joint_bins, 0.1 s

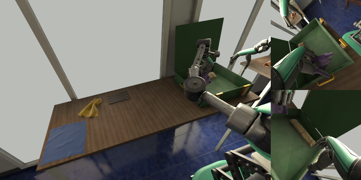R joints 104 67 -80 107 -96 67 -161, 546 -242 191, 1 0 -100, 93 38 1, 76, tips 15 1 125, 21 92 125, 4 92 125, -12 92 122, -28 94 108. L joints 98 23 -70 72 97 -94 -39, 548 58 189, -2 29 -96, -2 96 29, 0, tips 16 -45 121, 22 -61 125, 4 -59 125, -13 -54 121, -27 -56 109. Torso joints 225. Base. Camera -39 683 700, 75 -18 -63, -29 -95 -8

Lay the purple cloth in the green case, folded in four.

128 128 128 128 128 128 128 200 128 128 128 128 128 128 128 128 128 128 128 128 128 128 128 126 127 124 130 123 127 130 0 128 128 128 128 128 128 128 128 128 128 128 128 128 128 128 128 128 128 128
